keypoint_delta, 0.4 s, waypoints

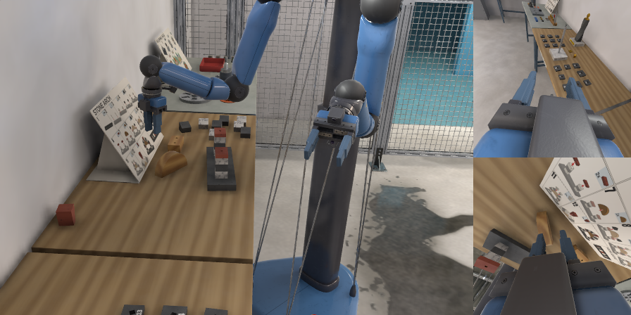R -278 622 1524, -2 100 -1, -81 0 58, 31. L 207 430 926, -40 37 -84, -90 0 43, 62. Base. Camera 796, 1 43 90, 100 -3 0

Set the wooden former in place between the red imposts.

R554572518525500488484500518 L500500500 B500500500
